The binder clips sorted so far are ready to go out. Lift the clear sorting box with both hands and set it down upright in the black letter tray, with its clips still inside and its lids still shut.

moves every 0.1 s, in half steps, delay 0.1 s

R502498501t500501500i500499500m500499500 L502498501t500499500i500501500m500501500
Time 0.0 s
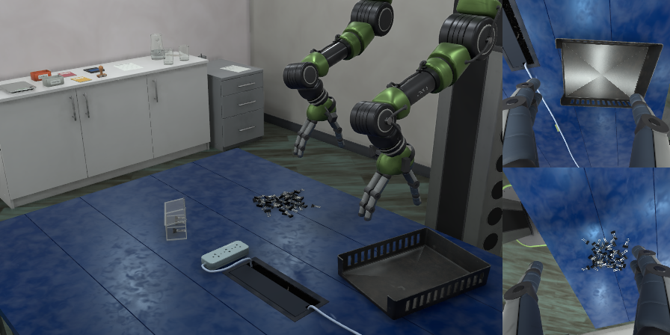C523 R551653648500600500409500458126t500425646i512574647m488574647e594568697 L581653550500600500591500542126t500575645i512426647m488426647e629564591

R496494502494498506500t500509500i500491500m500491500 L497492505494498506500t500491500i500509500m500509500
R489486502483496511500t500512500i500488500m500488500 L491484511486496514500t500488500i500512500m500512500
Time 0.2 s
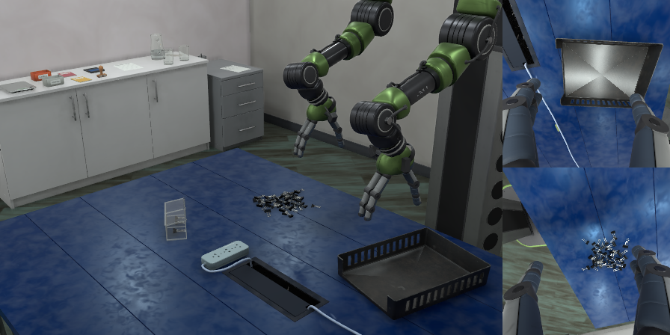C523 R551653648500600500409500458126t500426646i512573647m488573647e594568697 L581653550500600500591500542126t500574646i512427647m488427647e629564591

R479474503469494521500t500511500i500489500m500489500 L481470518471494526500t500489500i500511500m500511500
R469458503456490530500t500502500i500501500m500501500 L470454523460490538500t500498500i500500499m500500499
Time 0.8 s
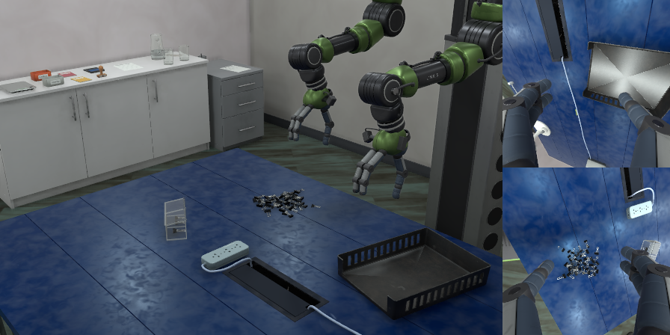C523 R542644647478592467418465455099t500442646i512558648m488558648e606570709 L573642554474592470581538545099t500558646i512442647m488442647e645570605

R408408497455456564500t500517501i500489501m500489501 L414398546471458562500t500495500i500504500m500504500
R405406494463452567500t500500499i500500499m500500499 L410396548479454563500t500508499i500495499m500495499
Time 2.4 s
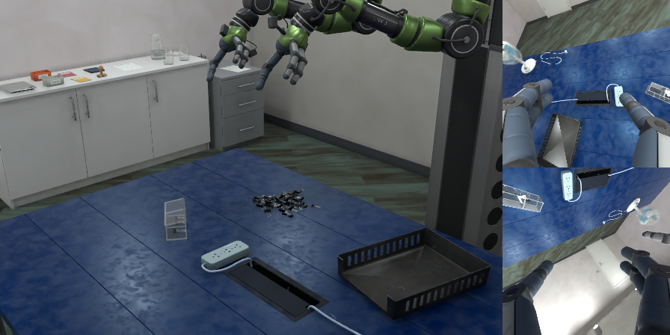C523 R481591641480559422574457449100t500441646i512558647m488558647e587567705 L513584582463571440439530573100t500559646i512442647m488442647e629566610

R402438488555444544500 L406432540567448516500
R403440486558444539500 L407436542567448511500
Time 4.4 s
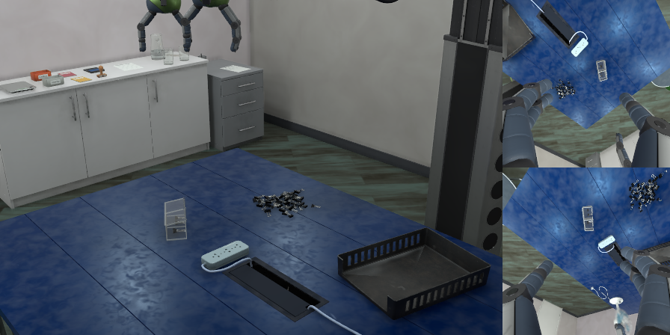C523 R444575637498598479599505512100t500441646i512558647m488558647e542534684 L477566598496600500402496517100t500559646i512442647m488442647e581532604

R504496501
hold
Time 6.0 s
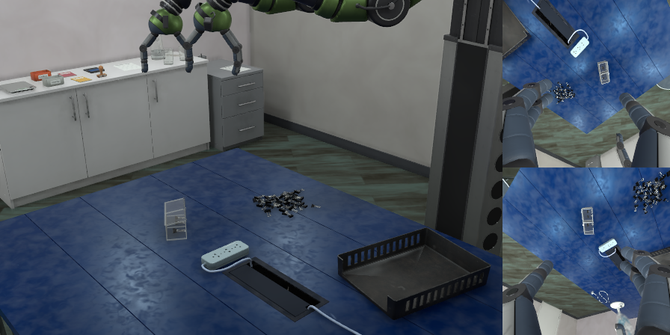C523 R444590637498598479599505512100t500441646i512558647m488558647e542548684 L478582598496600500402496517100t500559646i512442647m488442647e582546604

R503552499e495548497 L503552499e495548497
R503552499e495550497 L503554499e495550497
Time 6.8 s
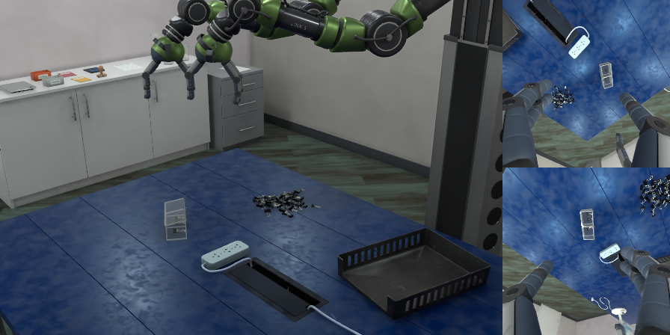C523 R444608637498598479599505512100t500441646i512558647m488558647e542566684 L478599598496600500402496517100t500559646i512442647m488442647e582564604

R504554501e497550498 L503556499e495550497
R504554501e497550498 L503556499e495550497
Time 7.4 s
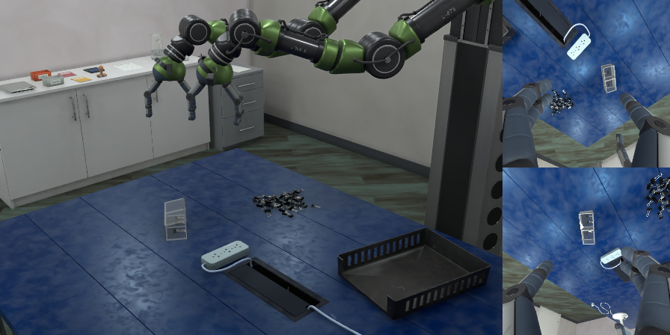C523 R444622637498598479599505512100t500441646i512558647m488558647e542579684 L478613598496600500402496517100t500559646i512442647m488442647e582577604

R503550499e495548497 L503550499e494548498
R503554499e497550498 L503554499e495550497
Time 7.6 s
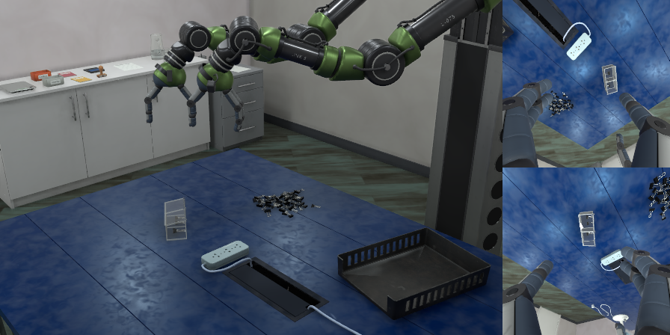C523 R444626637498598479599505512100t500441646i512558647m488558647e542584684 L478617598496600500402496517100t500559646i512442647m488442647e582581604

R503554499e497550498 L503554499e495550497
R504554501e497550498 L503554499e495550497
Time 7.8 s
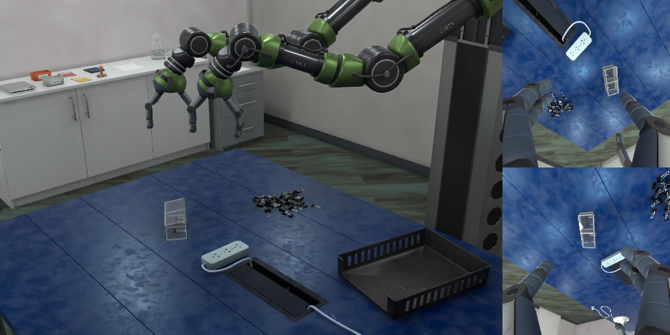C523 R444630637498598479599505512100t500441646i512558647m488558647e542588684 L478621598496600500402496517100t500559646i512442647m488442647e582586604

R504552501e497550498 L503552499e497548498
R504552501e497548498 L503552499e497548498
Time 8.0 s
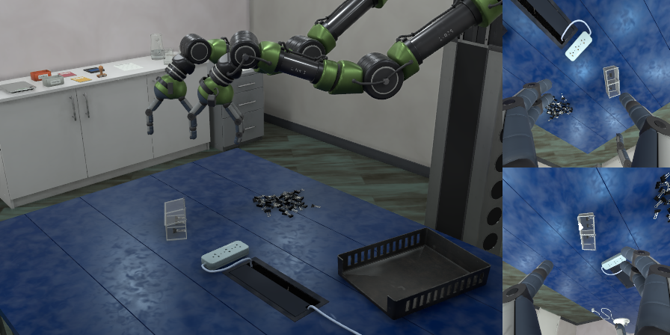C523 R444635637498598479599505512100t500441646i512558647m488558647e542592684 L478626598496600500402496517100t500559646i512442647m488442647e582590604

R503550499e495548497 L503552499e497548498
R503552499e495548497 L504554501e497550498
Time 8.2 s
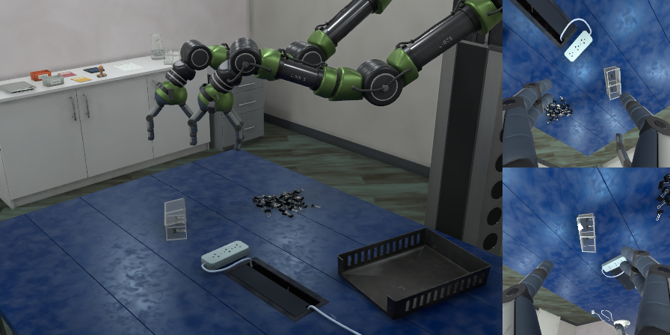C523 R444639637498598479599505512100t500441646i512558647m488558647e542597684 L478630598496600500402496517100t500559646i512442647m488442647e582594604

R503552499e495548497 L504552501e497550498
R503554499e497550498 L503552499e497548498
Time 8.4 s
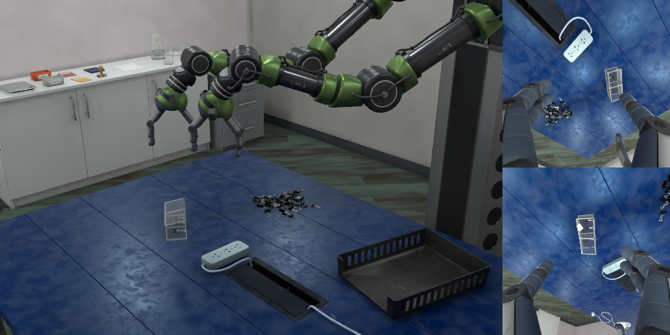C523 R444643637498598479599505512100t500441646i512558647m488558647e542601684 L478634598496600500402496517100t500559646i512442647m488442647e582599604

R503554499e497550498 L503552499e495548497
R503554499e497550498 L503554499e495550497
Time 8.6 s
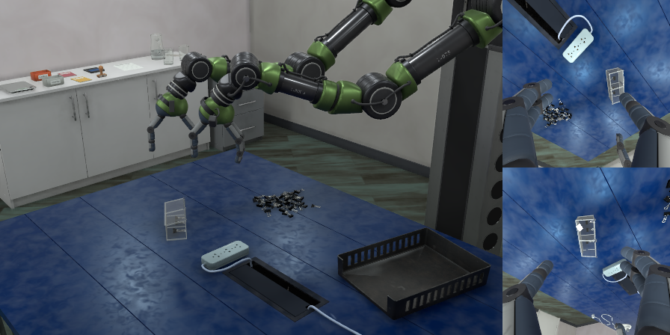C523 R444647637498598479599505512100t500441646i512558647m488558647e542605684 L478639598496600500402496517100t500559646i512442647m488442647e582603604

R503552499e497550498 L503552499e497550498
R502552501e497550498 L503554499e497550498
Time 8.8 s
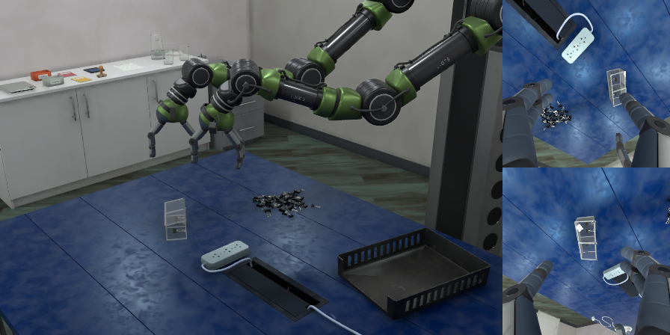C523 R444652637498598479599505512100t500441646i512558647m488558647e542609684 L478643598496600500402496517100t500559646i512442647m488442647e582607604

R503552502e497550498 L503554499e497550498
R503552502e497550498 L503552499e497550498
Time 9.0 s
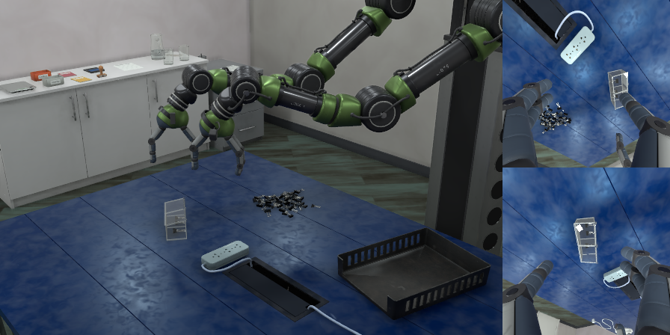C523 R444656637498598479599505512100t500441646i512558647m488558647e542614684 L478647598496600500402496517100t500559646i512442647m488442647e582611604

R504552501e497550498 L503552499e497550498
R503552499e497550498 L504552501e497550498
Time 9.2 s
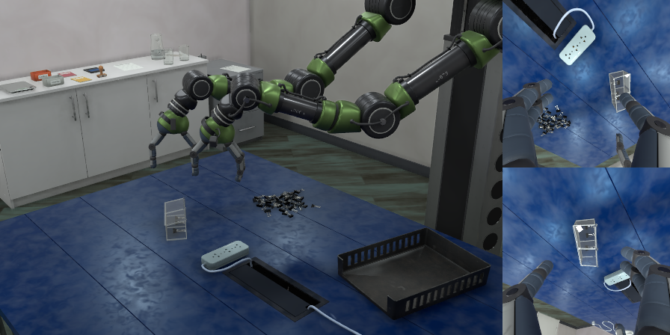C523 R444660637498598479599505512100t500441646i512558647m488558647e542618684 L478651598496600500402496517100t500559646i512442647m488442647e582616604

R503552499e497550498 L503552499e496550499
R503548499e495550497 L502550501e496550499
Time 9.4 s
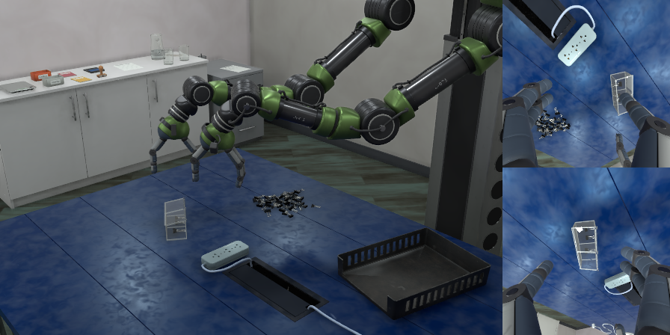C523 R444665637498598479599505512100t500441646i512558647m488558647e542622684 L478656598496600500402496517100t500559646i512442647m488442647e582620604

R503542499e495550497 L502544501e494548498
R503534499e495542497 L502536501e494542498
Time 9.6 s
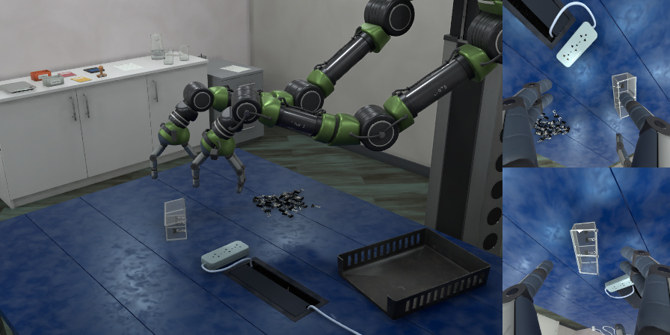C523 R444669637498598479599505512100t500441646i512558647m488558647e542627684 L478660598496600500402496517100t500559646i512442647m488442647e582624604

R503526499e495530497 L504526501e494530498
R503518499e497518498 L504518501e497518498
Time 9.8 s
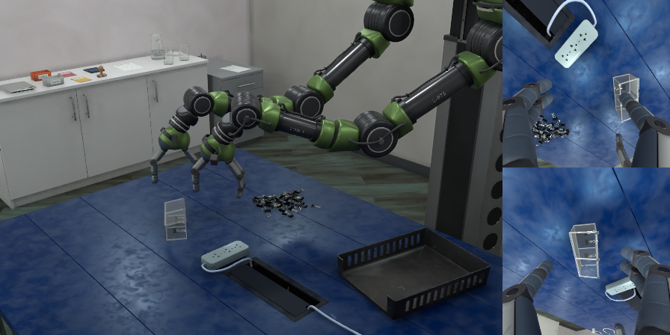C523 R444672637498598479599505512100t500441646i512558647m488558647e542631684 L478663598496600500402496517100t500559646i512442647m488442647e581628604

hold
hold
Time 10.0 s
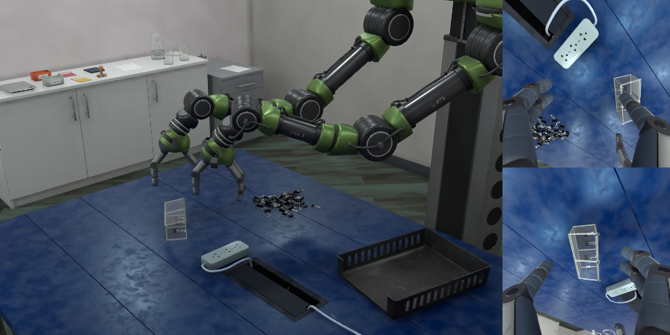C523 R444674637498598479599505512100t500441646i512558647m488558647e542633684 L478665598496600500402496517100t500559646i512442647m488442647e581631604

L503502499
hold
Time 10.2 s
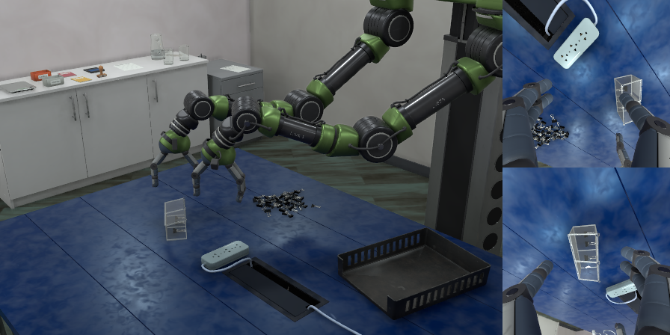C523 R444674637498598479599505512100t500441646i512558647m488558647e542634684 L478665598496600500402496517100t500559646i512442647m488442647e581631604

hold
hold
R502502501t500501500i500499500m500499500
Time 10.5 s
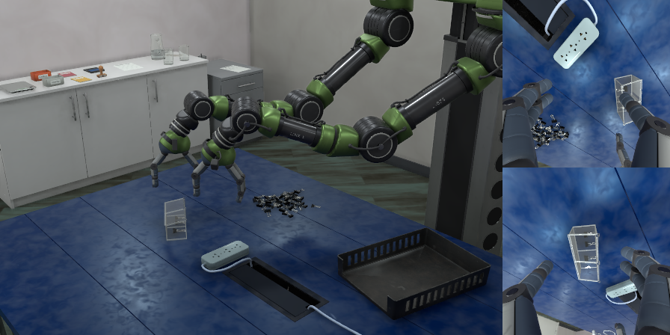C523 R444675637498598479599505512100t500441646i512558647m488558647e542634684 L478666598496600500402496517100t500559646i512442647m488442647e581631604

R499518497501500498500t500505500i500495500m500495500
R497536493
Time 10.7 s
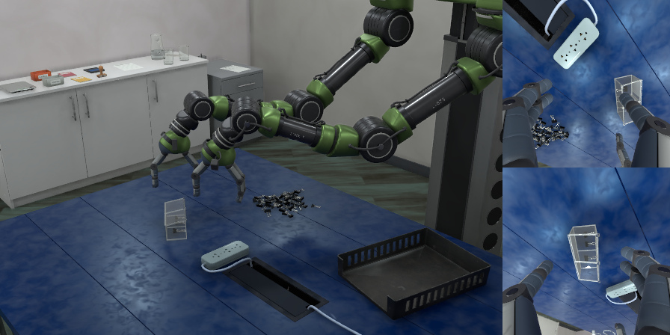C523 R444675637498598479599505512099t500441646i512558647m488558647e542634684 L478666598496600500402496517100t500559646i512442647m488442647e581631604

R495556489501502496500t500505500i500495500m500495500
R492570487502502494500t500505500i500495500m500495500
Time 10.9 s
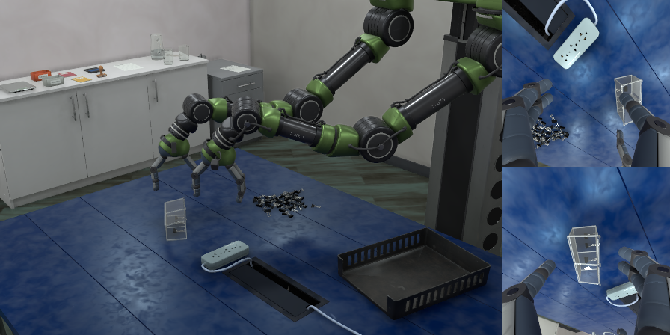C523 R444678637499598480599504512092t500445646i512554647m488554647e542633684 L478666598496600500402496517100t500559646i512442647m488442647e581631604

R492578490t500505500i500495500m500495500
R497580493t500505500i500495500m500495500
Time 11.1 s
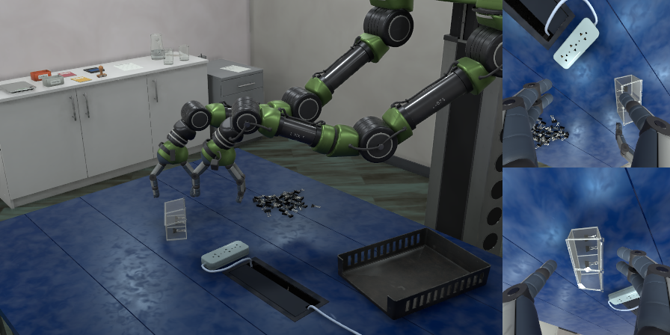C523 R443684636501598480599502512087t500448646i512552646m488552646e541631683 L478666598496600500402496517100t500559646i512442647m488442647e581631604

R501572498500502500500t500505500i500495500m500495500
R504560501t500505500i500495500m500495500
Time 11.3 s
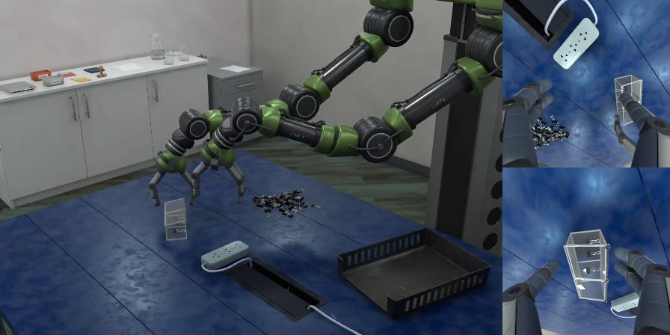C523 R442690635502598480599501511081t500451646i512549646m488549646e539628682 L478666598496600500402496517100t500559646i512442647m488442647e581631604

R504538501t500505500i500495500m500495500
Rt500505500i500495500m500495500
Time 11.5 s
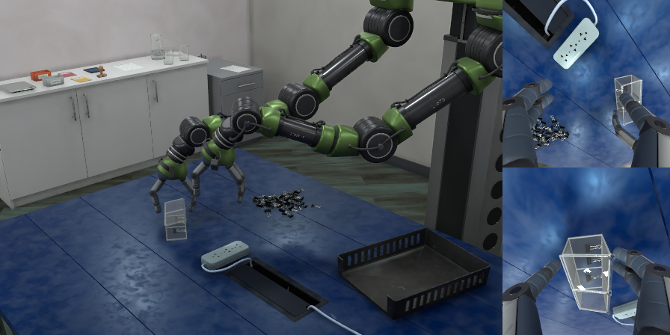C523 R442695635501598480599501511076t500454646i512546646m488546646e538627682 L478666598496600500402496517100t500559646i512442647m488442647e581631604

Rt500505500i500495500m500495500
Rt500505500i500495500m500495500
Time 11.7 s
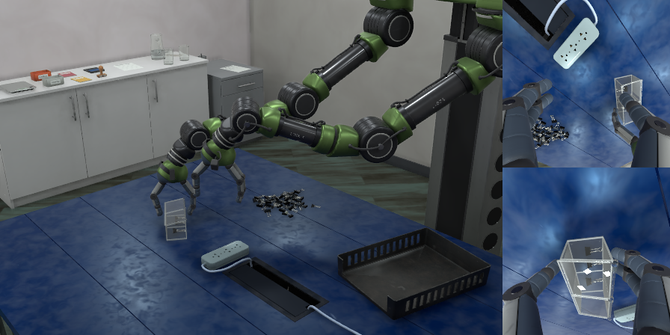C523 R442697635501598480599501511070t500456646i512543646m488543646e538627682 L478666598496600500402496517100t500559646i512442647m488442647e581631604

Rt500505500i500495500m500495500
Rt500505500i500495500m500495500
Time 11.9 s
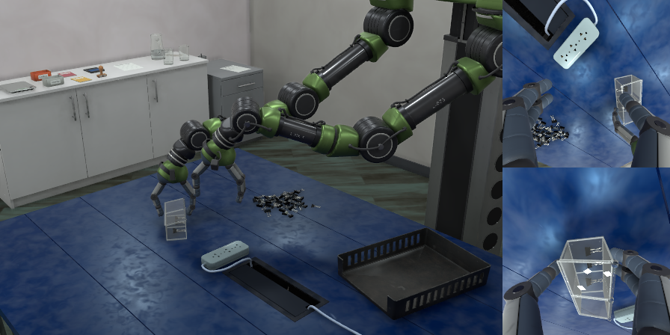C523 R442697635501598480599501511064t500459646i512541646m488541646e538627682 L478666598496600500402496517100t500559646i512442647m488442647e581631604

Rt500505500i500495500m500495500
Rt500505500i500495500m500495500
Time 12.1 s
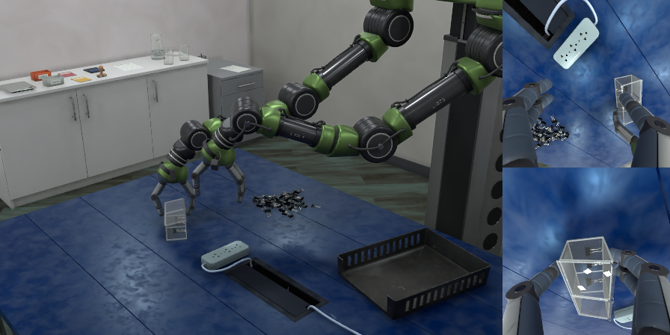C523 R442697635501598480599501511059t500462646i512538646m488538646e538627682 L478666598496600500402496517100t500559646i512442647m488442647e581631604

Rt500505500i500495500m500495500
Rt500501500i500499500m500499500
R515498503500502500500t500506499i500496500m500496500
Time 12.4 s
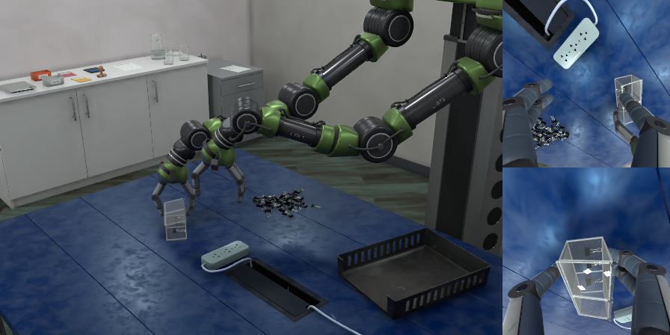C523 R442697635501598480599501511054t500464646i512536647m488536647e538627682 L478666598496600500402496517100t500559646i512442647m488442647e581631604

R529498503500506500500t500511498i500492499m500492499 L501500503
R550500504500512500500t500515496i500489498m500488498 L499506512
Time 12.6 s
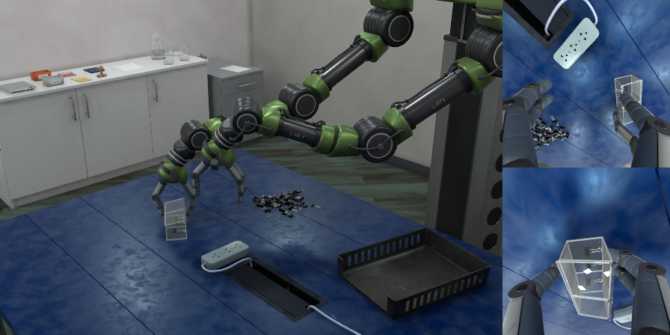C523 R443697635501598480599501510054t500465646i512535647m488536647e538627682 L478666598496600500402496517100t500559646i512442647m488442647e581631604

R566500506500516500500i500489498 L496512521
R585500506500520500500t500515497i500488498m500488498 L493524536501502498500
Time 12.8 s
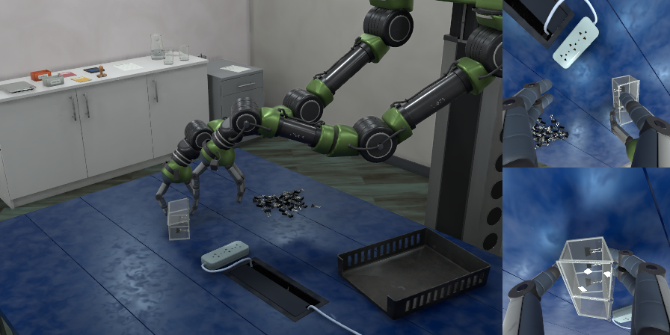C523 R446697635500598480600501507052t500466645i512535647m488536647e542632683 L477666599496600500402496517100t500559646i512442647m488442647e581631604

R598498508500524500500 L488536550501504498500
R610498508500526500500 L484544559
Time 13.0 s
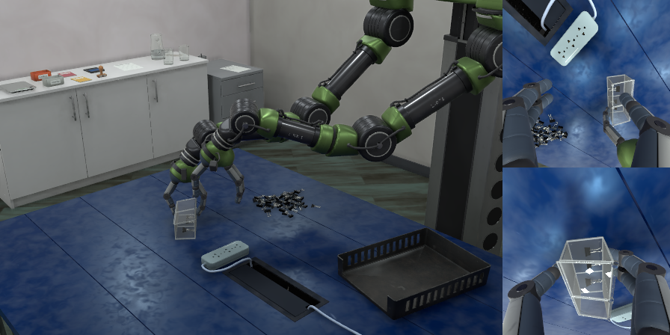C523 R455697636499598480600501500052t500466645i512535647m488536647e551643685 L476669602497600501402496518100t500559646i512442647m488442647e581630606

R613498508500528500500 L484546564500504500500
R605500508500524500500 L486538553500504500500
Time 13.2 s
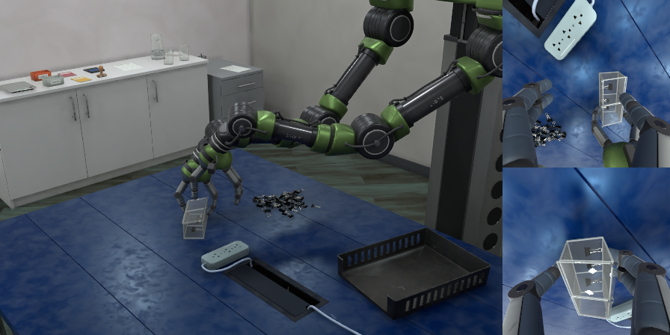C523 R461697637498598480600501494052t500466645i512535647m488536647e555647685 L475672606497600501402497518100t500559646i512442647m488442647e580630607

R592500506500522500500 L490528544
R574500504500518500500 L495518526
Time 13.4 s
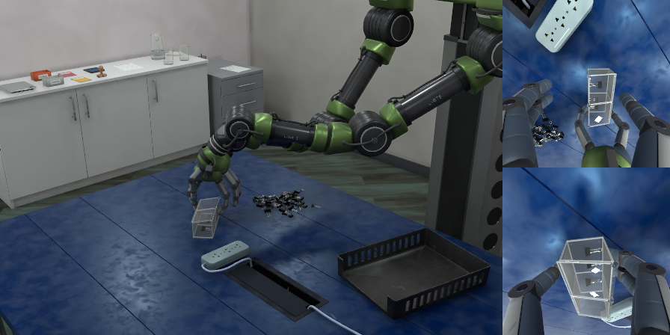C523 R469697637496598480599502487052t500466645i512535647m488536647e563653687 L474675610497600501402497520100t500559646i512442647m488442647e579629610

R555500503501514498500 L497510515
R536500500
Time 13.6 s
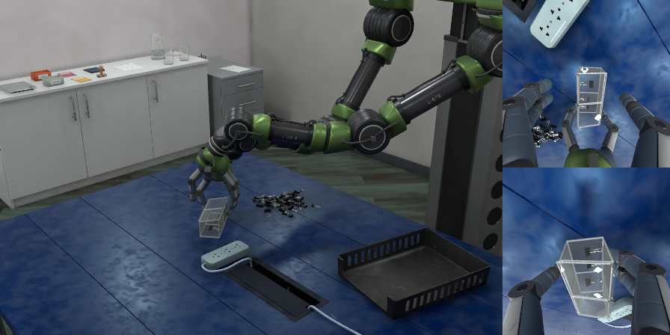C523 R475697637495598480598502482052t500466645i512535647m488536647e568656688 L473677613497600501402497520100t500559646i512442647m488442647e579628611

hold
hold
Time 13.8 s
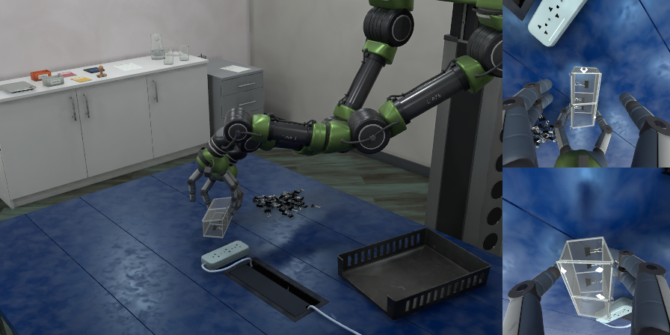C523 R478697638495598480598501480052t500466645i512535647m488535647e571658689 L473677613497600501402497520100t500559646i512442647m488442647e579628611

hold
hold
L503514499t500495500i500505500m500505500
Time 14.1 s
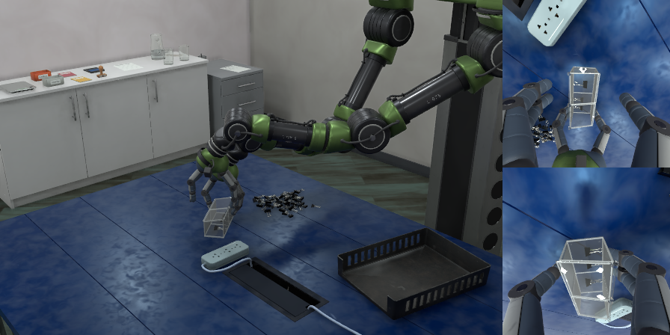C523 R478697638495598481598501480052t500466645i512535647m488535647e571658689 L473677613497600501402497520100t500559646i512442647m488442647e579628611

L504532501
L504552501t500495500
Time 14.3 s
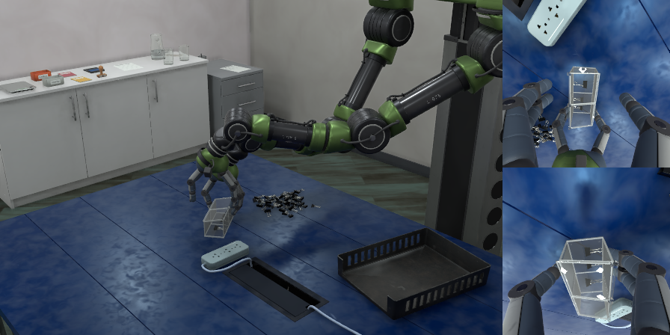C523 R478697638495598481598501480052t500466645i512535647m488535647e571658689 L473677613497600501402497520098t500558646i512443647m488443647e579628611

L504564501t500495500i500505500m500505500
L504570501t500495500i500505500m500505500
